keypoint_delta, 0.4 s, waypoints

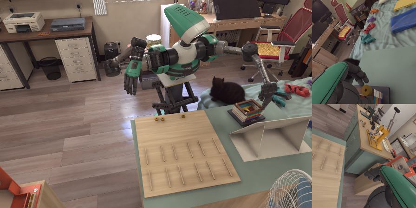R -101 616 842, 0 100 0, -27 0 -96, 96, tips 15 -12 123, 21 106 124, 4 106 125, -13 107 122, -28 104 102. L 685 822 916, 1 100 0, -60 0 -80, 29, tips 15 -24 125, 24 -68 125, 7 -69 125, -9 -40 66, -21 -39 59. Base. Camera 925, 0 66 75, 100 0 0

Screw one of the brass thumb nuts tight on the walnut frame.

R500500500500501500500501500t500500500m500500500 L499501499520500492479500510t500500500i500500500m500500500r500500500l500500500 B500500500
